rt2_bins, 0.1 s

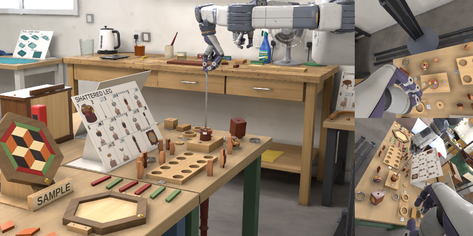R 401 -330 369, 0 0 -100, 62 78 0, 16, tips 17 25 106, 17 69 108, 7 43 74, -10 40 66, -22 39 60. L 549 -29 317, 44 5 -90, 89 11 44, 0, tips 16 -41 124, 24 -50 125, 6 -50 124, -10 -43 56, -22 -41 51. Base. Camera 385 1975 587, 14 -96 -23, -99 -14 0

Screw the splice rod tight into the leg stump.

0 128 128 128 128 128 128 211 128 128 128 128 128 128 128 128 128 128 128 128 128 128 128 128 128 128 128 128 87 255 128 128 128 128 128 128 128 128 128 128 128 128 128 128 128 128 128 128
